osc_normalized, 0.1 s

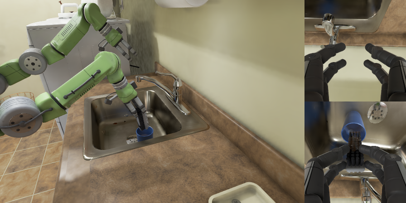R 722 31 983, 37 9 -92, -21 98 1, 16, tips 19 -17 145, 18 15 145, -18 25 147, -18 -25 146. L 763 251 1177, 64 -1 -77, 1 100 0, 36, tips 18 26 147, 18 -26 147, -18 -26 146, -18 26 147. Camera 589 -618 1386, 27 84 -48, 95 -32 -3

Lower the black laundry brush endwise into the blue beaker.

[0.006, 0.001, 0.005, -0.014, 0.030, -0.006, 1.00, 0.000, 0.031, -0.015, 0.000, -0.045, -0.023, 0.000, -0.042, -0.022, 0.000, 0.042, -0.022, 0.000, 0.000, 0.000, 0.000, 0.000, 0.000, 0.43, 0.000, 0.000, 0.000, 0.000, 0.000, 0.000, 0.000, 0.000, 0.000, 0.000, 0.000, 0.000]
